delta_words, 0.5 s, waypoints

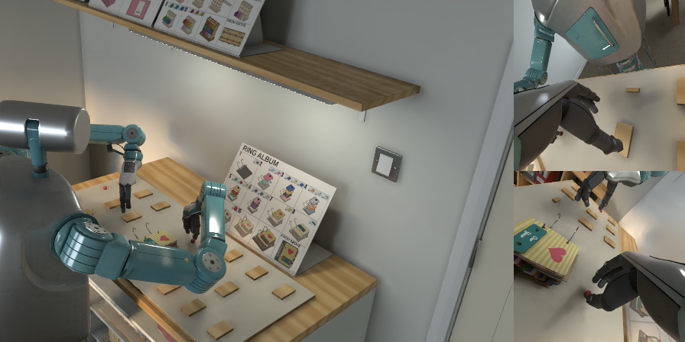R -135 955 1449, 1 100 0, -50 0 87, 23, tips 15 28 125, 23 66 125, 6 66 125. L -367 913 1550, 0 100 0, -8 0 100, 76, tips 18 2 125, 20 -101 125, 5 -76 123. Base. Camera 1005, 3 44 90, 100 -8 0

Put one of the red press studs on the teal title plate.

R near 1 ccw 1 close 1t500500500i500500501m500501500 L left 1 open 20t497510498i504495499m502470502 B500500500
